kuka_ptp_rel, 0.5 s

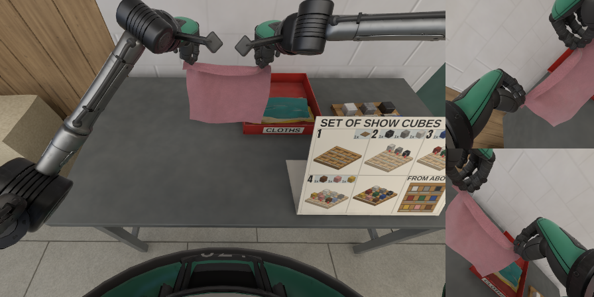R joints 104 44 -111 109 39 -51 73, 572 -100 315, 33 -2 -94, 91 25 32, 0, tips 15 39 124, 21 52 126, 5 52 125, -13 47 122, -27 49 109. L joints 41 22 -35 108 15 -77 26, 572 79 323, 34 1 -94, -91 25 -33, 0, tips 15 -42 123, 21 -54 125, 4 -53 124, -12 -50 122, -28 -52 109. Torso joints 394. Base. Head 0 54. Camera 79 0 623, 58 0 -82, 0 -100 0

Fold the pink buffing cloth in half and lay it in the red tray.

R: PTP_REL {A1 0.02, A2 -0.38, A3 0.06, A4 -0.05, A5 0.02, A6 -0.32, A7 0.13}
L: PTP_REL {A1 -0.22, A2 0.32, A3 0.28, A4 0.23, A5 0.27, A6 0.15, A7 -0.08}
SET_base({forward 43.3, left -130.1, turn_left -0.31})
